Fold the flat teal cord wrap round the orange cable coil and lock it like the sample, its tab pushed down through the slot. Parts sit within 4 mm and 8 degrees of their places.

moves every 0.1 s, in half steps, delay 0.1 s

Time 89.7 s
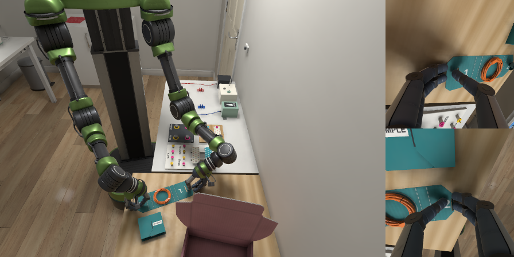C543 R452726367496600498407495463008t500487646i512512647m488512647e392665435 L510726390463592485415460465008t500513646i512488647m488488647e494676474

L490500498
L492496500
R496510502 L492492500500500502500
Rt500494501 L492484500500500504500
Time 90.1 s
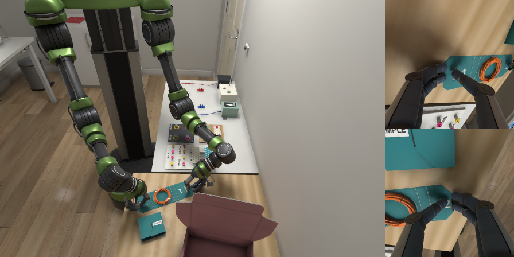C543 R452726367496600498407495462008t500487646i512512647m488512647e392665435 L509725390463592485415460465010t500513646i512486648m488486648e494676474

L494478500498500506500i500501499m500501499
L492468500496500510500i500503499m500503499
L490460498494500514500i500504498m500504498
L482452494492500518500i500505498m500505498
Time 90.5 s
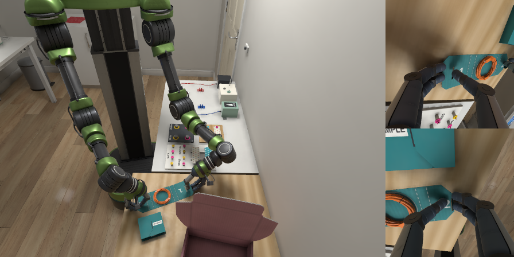C543 R452726367495600498407495462008t500487645i512512647m488512647e392665435 L508722390460590484417457466012t500513646i512484648m488484648e494676475

L476450492492500520500i500506498m500506498
L478464494i500506498m500506498
L484480496i500506498m500506498
Lm500504499
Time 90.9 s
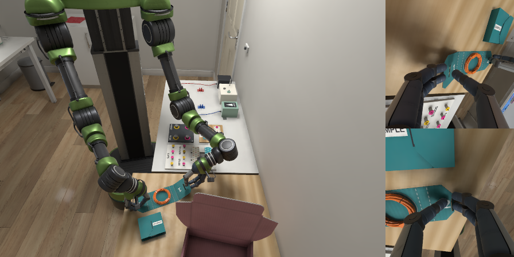C543 R452726367495600498407495462008t500487645i512512647m488512647e392665435 L506715388453586480421449467008t500513646i512488646m488488646e495676475

hold
Rt500494503 Li500501500
Lm500500501
L494500500i500500501
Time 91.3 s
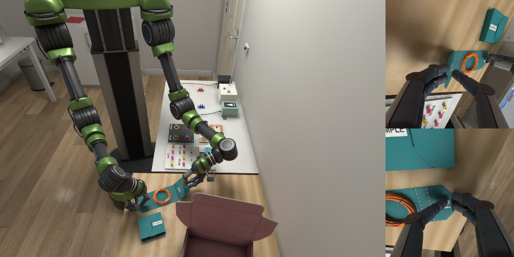C543 R452726367495600498407495462008t500487645i512512647m488512647e392665435 L505714388452585480421448468005t500513646i512490645m488490646e495676475

L488494498498500504500i500499501m500499501
L478486494498500506500i500499501m500499501
L470482490496500508500i500499501m500499501
L462480488496500510500i500498501m500498501
L454482484496500512500
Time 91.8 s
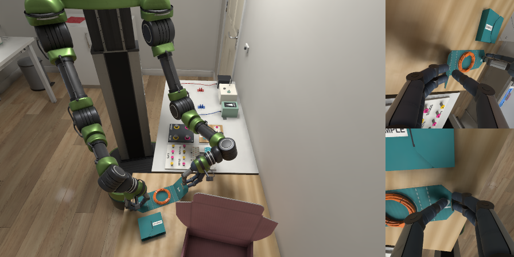C543 R452726367495600498407495462008t500487646i512512647m488512647e392665435 L503712387449584479423445468006t500513646i512490646m488490646e494676475

Rt500493502 L448486482496500512500
L442492480494500514500i500497502m500497502
L442496480494500516500i500498501m500498501
L442506480492500518500
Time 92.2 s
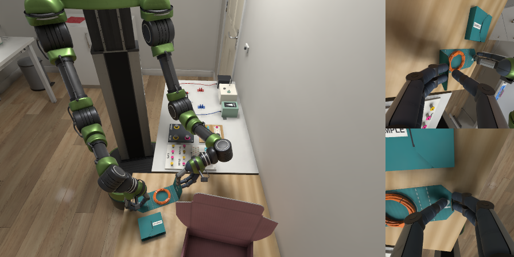C543 R452726367495600498407495462009t500487645i512512647m488512647e392665435 L495710384444579477426439470008t500513646i512488647m488488647e491677475

L444516480492500520500i500500499m500500499
L448528480492500520500
L456536484492500520500
L474540490494500516500
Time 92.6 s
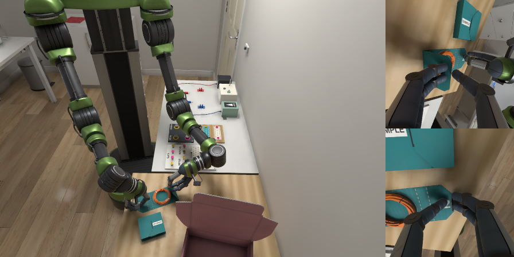C543 R452726367495600498407495462009t500487645i512512647m488512647e392665435 L486712381436572474433431473008t500513646i512488647m488488647e489677474

L494540500
L516540508
L530538514500500500500
L534532514500500496500
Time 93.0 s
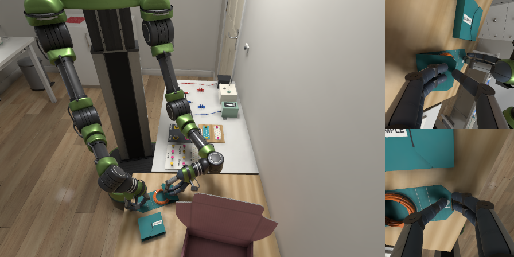C543 R452726367495600498407495462009t500487645i512512647m488512647e392665435 L486719380432568472437426474008t500513646i512488646m488488646e491676473

Rt500494503 L530524514502500492500
L522514510506500482500
L518508508510500472500
L516506508512500470500
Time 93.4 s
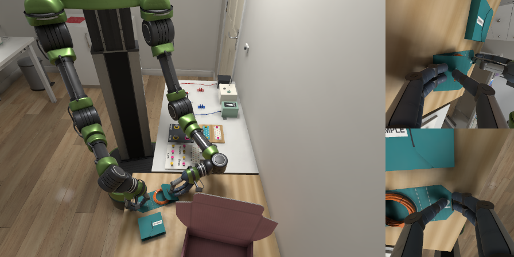C543 R452726367495600498407495462008t500487646i512512647m488512647e392665435 L490723382436572474433430473008t500513646i512488646m488488646e492676473

L514506508512500472500t500504500i500496500m500496500
L508504506510500478500t500505500
L502500502506500482500t500505500i500497500m500497500
hold
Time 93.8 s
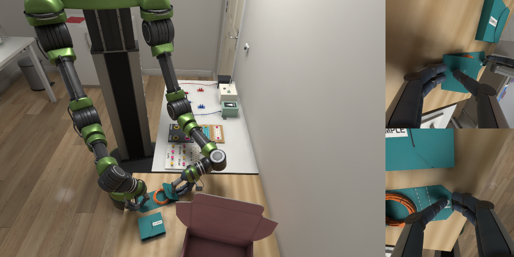C543 R452726367496600498407495462008t500487646i512512647m488512647e392665435 L493724384447582478424443469014t500516646i512485646m488485646e490677474

Rt500493502
hold
hold
hold
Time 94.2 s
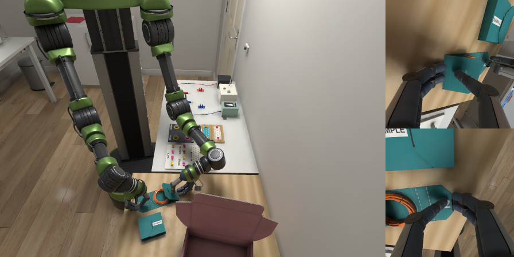C543 R452726367495600498407495462008t500487646i512512647m488512647e392665435 L493724384450584479422446469017t500518645i512484646m488484646e490677474

L498502500502500498500
L498506500t500499500
L498510500502500496500
L496510500
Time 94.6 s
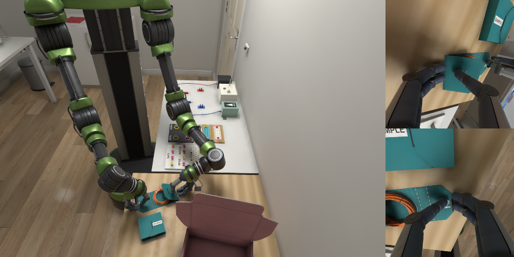C543 R452726367495600498407495462009t500487646i512512647m488512647e392665435 L493725383451585480422447468016t500518645i512484646m488484646e490677474

L492508498t500499500
L490504498
L488502496
Rt500493502 L486502496
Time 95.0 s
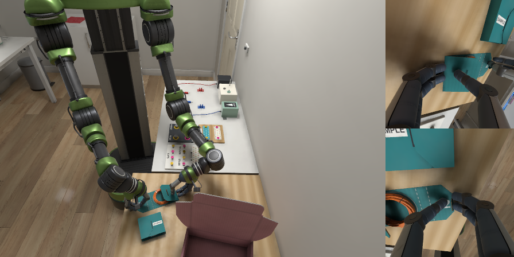C543 R452726367495600498407495462008t500487646i512512647m488512647e392665435 L492725383451585480421447468014t500516645i512485646m488485646e489677474

hold
L490500498i500500501m500500501
Rt500493502 L492498498
L492494500t500502501
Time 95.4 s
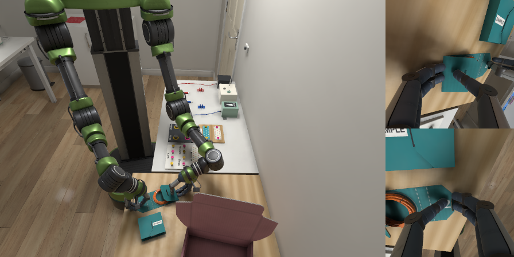C543 R452726367495600498407495462008t500487645i512512647m488512647e392665435 L491725383452585480421448468016t500516645i512483647m488483647e489677474

L492492500i500502500m500502500
L492488500t500501500
L488484498500500500500i500504499
L486482496500500498500m500504499
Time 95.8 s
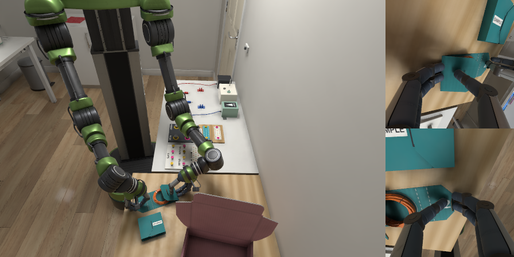C543 R452726367495600498407495462008t500487645i512512647m488512647e392665435 L491723383452585480421448468018t500517646i512482648m488482648e488678474

L480484494502500496500i500505499m500505499
L478486494502500496500i500505498m500505498
L476490492i500506498m500506498
Rt500492503 L476494494
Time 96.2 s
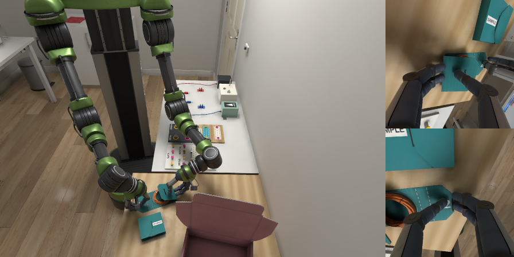C543 R452726367495600498407495463009t500487645i512512647m488512647e392665435 L489721382454587481420450467014t500517645i512486646m488486646e487678474

Rt500493503
L492498500i500501500m500501500
L506498504
L516500506i500499500m500499500
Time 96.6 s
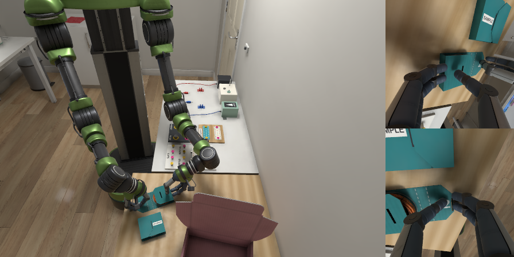C543 R451726367495600498407495463009t500486646i512512647m488512647e392665435 L487721381454587481420450467013t500517645i512487646m488487646e486678474

L522504510500500498500
L522508510502500496500i500498500m500498500
L516514508504500492500m500498501
R496508504 L508516504504500490500
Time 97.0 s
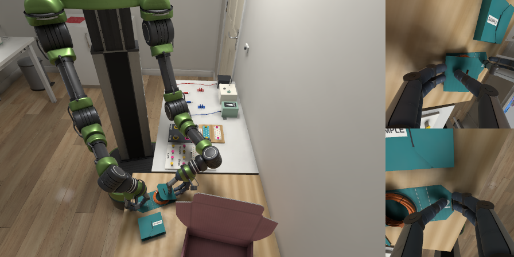C543 R452726367495600498407495462009t500487645i512512647m488512647e392665435 L490722383455587482419452467015t500517645i512485646m488485646e488678474

R488500498504500490500 L498516500
R482494494510500478500 L492514498502500494500
R478492496514500466500 L492514498t500499500
R480492500516500460500t500497501 L494512500
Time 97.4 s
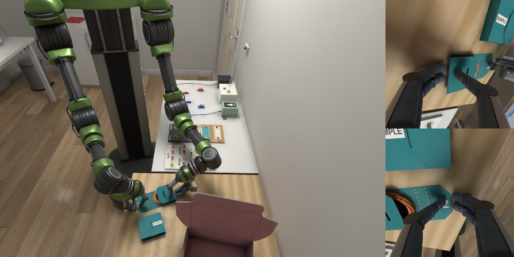C543 R450726366504600502407505462014t500481648i512512647m488512647e388666434 L490724382458589483417455466015t500517645i512485646m488484647e487678474

R482492506518500456500t500503499
R486494508518500456500t500506498
R490498506512500466500
hold
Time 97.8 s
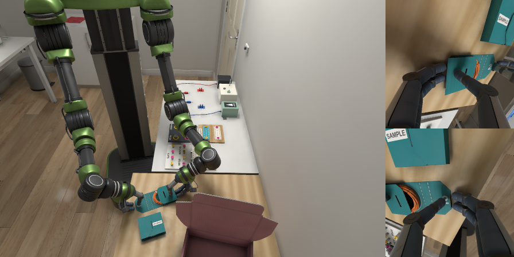C543 R448725367527596511411529464010t500485646i512512647m488512647e382668433 L490725382459589483417455466015t500517645i512485646m488484647e487678474

hold
hold
hold
hold
hold
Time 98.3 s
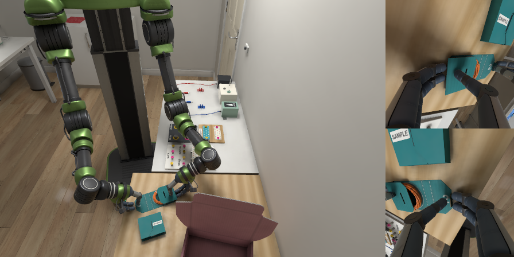C543 R448725367530595512412532464009t500486646i512512647m488512647e381669433 L490725382458589483417455466015t500517645i512485646m488484647e487678474

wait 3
R498502502504500492500
R498506504508500484500 Lt500499501
R498508504508500484500
R502506504
R504504506 Lt500499500
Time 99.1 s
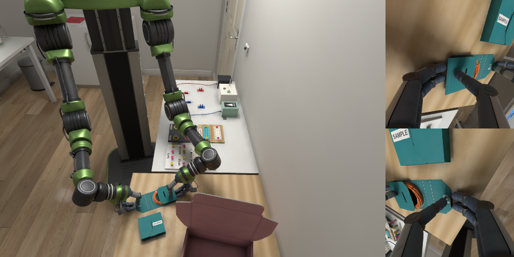C543 R448726368536592515415539466009t500486646i512512647m488512647e380668432 L490725382458589483417455466015t500517646i512485646m488484647e487678474

R508502506 Lt500499500
R508502506
R510502506
R508500506
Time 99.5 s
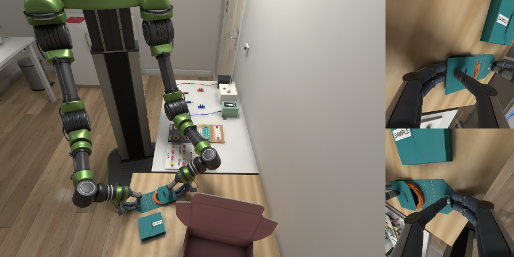C543 R449726368537591516415540466009t500486646i512512646m488512647e381668432 L490725382458589483417455466015t500517646i512485646m488484647e487678474

R506498504
R504496504m500499500 Lt500499500
R504490504500498498500
R502484504500498496500i500498499
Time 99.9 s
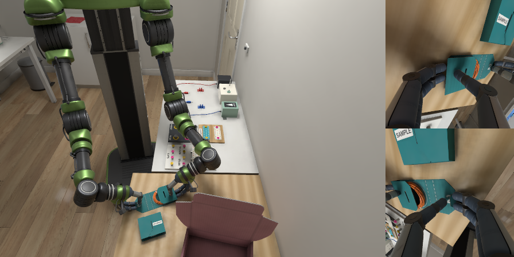C543 R450725368537592516415540466011t500486646i512514647m488514647e381668433 L490725382458589483417455466015t500516646i512485646m488484647e487678474

R502478504502500492500i500497499m500497499
R506472504506500484500i500496499m500496499
R510466506508500478500
R518464508510500474500i500495498m500495498
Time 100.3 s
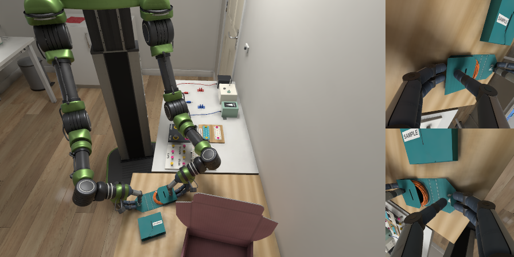C543 R450722369541589517417545466011t500486646i512515647m488515648e380668433 L490725382458589483417455466014t500516645i512485646m488484647e487678474

R526466512510500474500m500494498 Lt500501500
R534472514510500478500i500494499m500494498
R540480518508500482500i500496500 Li500500501
R544490520508500482500
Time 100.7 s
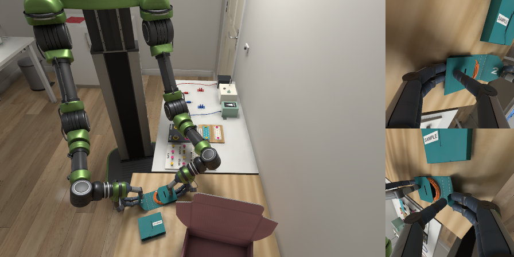C543 R454716370552582522424557469006t500486646i512508645m488510646e380668432 L490725382459589483417455466014t500515645i512485646m488484647e487678474

R542500520508500480500i500503502m500502501 Lt500502500
R538508520508500476500i500505503m500503501 Lt500501501
R534516520510500476500i500507503
R524524520510500478500i500508503
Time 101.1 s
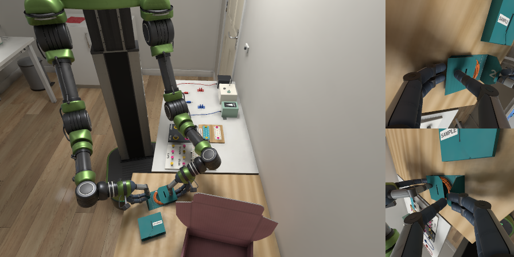C543 R461716373561575525431566471006t500486646i512507645m488511646e382667432 L491725382459589483417455466015t500517645i512484647m488484647e487678474

R512526518508500480500
R496526514i500504501
R484524510
R480518508500500500500 Lt500501501
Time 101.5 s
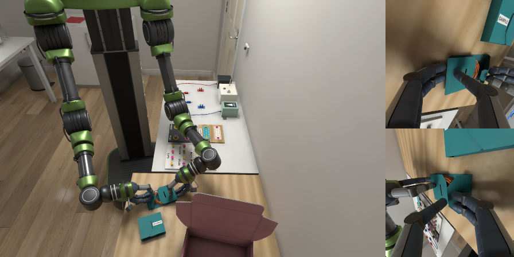C543 R463720376568568528437574474009t500486646i512513647m488512647e382666431 L491725382458589483417455466015t500516645i512484647m488484647e487678474

R482514506498500508500
R484508502492500518500i500501500
R484504498488500528500
R484504496488500530500
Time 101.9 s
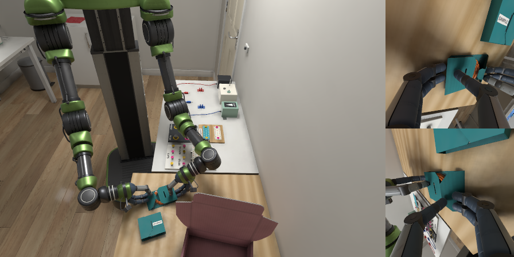C543 R460723376564572527434570473009t500486646i512513647m488512647e381669433 L490725382458589483417455466015t500516645i512484647m488484647e487678474

R484504496488500528500t500497500i500503500m500504500
R488502496490500522500t500496499
R494502498492500518500i500501499 Lt500502501
R498500500
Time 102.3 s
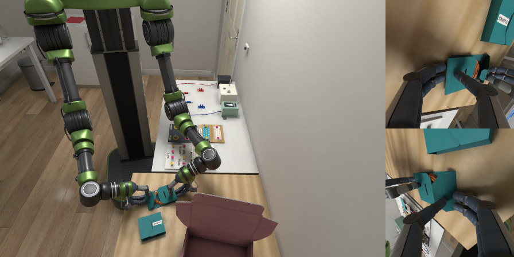C543 R458724375553582522424557469015t500484645i512516647m488515647e381670435 L491725382458589483417455466015t500516645i512484647m488484647e487678474

Rt500499500
hold
hold
hold
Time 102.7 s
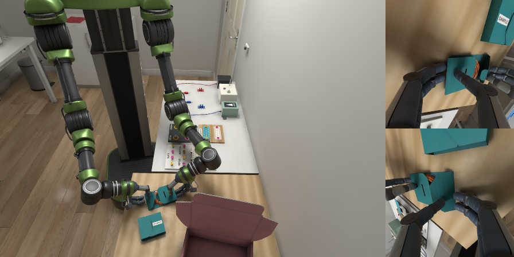C543 R458724375550584521422554468016t500483645i512515646m488516647e381670436 L491725382458589483417455466015t500517645i512484647m488484647e487678474

R500502502500500502500
R502506502t500500501
R504508502
R504510502498500502500
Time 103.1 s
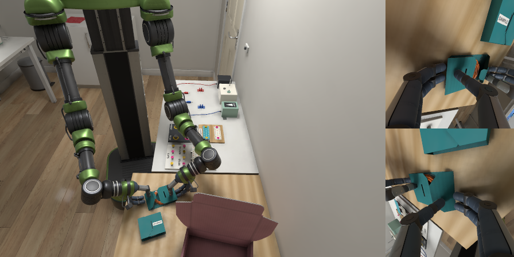C543 R458724375549584521422554468016t500482646i512515646m488516647e382670435 L491725382459589483417455466015t500517645i512484647m488484647e487678474

R504508504
R506504506t500501500
R508502506502500498500
R510500506502500494500i500501501
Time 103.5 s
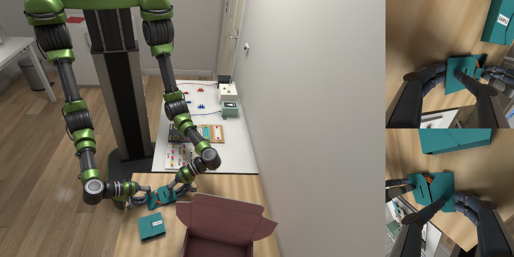C543 R459725376549585520422553467015t500483646i512515646m488515646e382670436 L491725382459589483417455466015t500517645i512484647m488484647e487678474

R506498504504500492500
R504498504504500492500
R500496504 Lt500499500
R500492504 Li500500499
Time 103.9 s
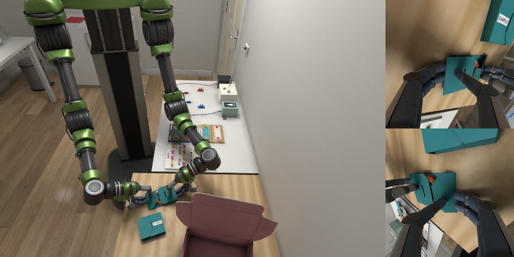C543 R460725376552583522423556469015t500483646i512516647m488516647e382670435 L490725382459589483417455466018t500519646i512484647m488484647e487678474

R502488504500500500500 Lt500498499m500501499
R504484504498500504500i500499500 Lt500497499
R508484506496500510500m500499500
R512482506494500514500 Lt500496499
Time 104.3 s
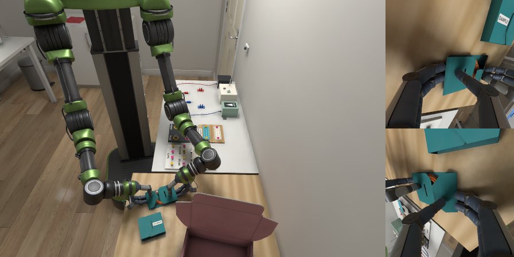C543 R460723376551583521423555469017t500483646i512517647m488517647e382670436 L490725382458589483417455466018t500519646i512484646m488484647e487678474

R516482508492500518500i500497499m500498500 Lt500497499
R520484510490500522500 Lt500495498i500503499m500503499
R522488510490500522500i500496499 Lt500491497i500506498m500506498
R522492510490500522500i500496498m500498499 Lt500489496i500508497m500509497
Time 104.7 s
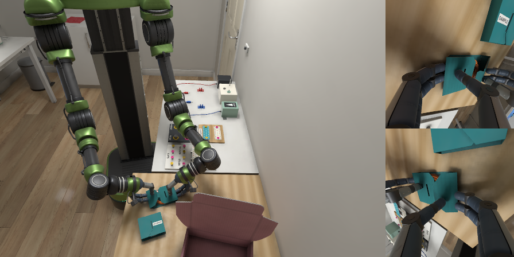C543 R463721377542589518418546466016t500483646i512517647m488516647e385671438 L490725382459589483417455466017t500518645i512484646m488484646e487678474

R520494508492500520500i500496498m500498499 Lt500488496i500509497m500510497
R516498508492500518500
R510498506494500512500i500497499 Lm500509497
Rm500501501 Lt500493498i500507497m500508497
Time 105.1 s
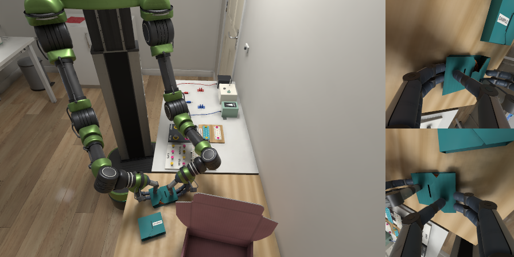C543 R465720378532594513413535464014t500483646i512515646m488513645e388670439 L490725382458589483417455466011t500513643i512485646m488485647e487678474

Ri500498500 Lt500496499i500506498m500507497
R498500500500500502500m500502502 Lt500498500i500505498m500506498
Rm500502501
Ri500499500 Lt500499501i500501500m500502500
